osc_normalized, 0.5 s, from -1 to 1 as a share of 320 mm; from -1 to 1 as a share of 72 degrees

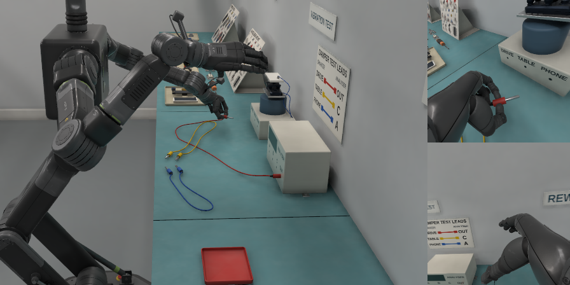R 453 -378 484, 49 63 -61, 87 -29 39, 96, tips 15 -12 123, 21 106 124, 4 106 125, -13 107 122, -28 104 102. L 512 416 62, 37 -18 -91, -43 -90 0, 2, tips 17 -34 107, 20 -56 108, 6 -45 63, -10 -43 56, -22 -42 51. Base. Camera 245 -1728 823, 10 92 -37, 100 -10 2

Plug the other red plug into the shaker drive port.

[0.000, 0.002, 0.001, 0.000, 0.000, 0.000, -1.00, 0.000, 0.000, 0.000, 0.000, 0.000, 0.000, 0.000, 0.000, 0.000, 0.000, 0.000, 0.000, 0.000, 0.000, 0.000, 0.107, 0.275, -0.033, 0.002, 0.002, 0.286, 1.00, 0.003, -0.012, -0.008, 0.001, 0.012, -0.007, 0.000, 0.000, 0.000, 0.000, 0.000, 0.000, 0.000, 0.000, 0.000, 0.000, 0.000, 0.000]
